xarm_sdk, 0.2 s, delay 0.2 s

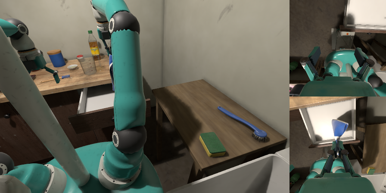R 541 -195 1153, 17 -1 -98, -10 -100 0, 3. L 423 125 1082, 0 0 -100, 0 -100 0, 96. Camera -231 -185 1367, 80 -19 -57, -27 -96 -6
right.set_servo_cartesian([540.8, -194.5, 1152.6, -179.8, -10.0, -5.7])
right.set_gripper_position(25)
left.set_servo_cartesian([423.4, 125.0, 1082.1, 180.0, 0.0, 0.0])
left.set_gripper_position(850)

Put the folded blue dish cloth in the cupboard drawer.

right.set_servo_cartesian([547.8, -103.1, 1118.5, -178.9, -8.1, -3.2])
right.set_gripper_position(2)
left.set_servo_cartesian([423.1, 125.1, 1082.2, 179.9, 0.0, 0.0])
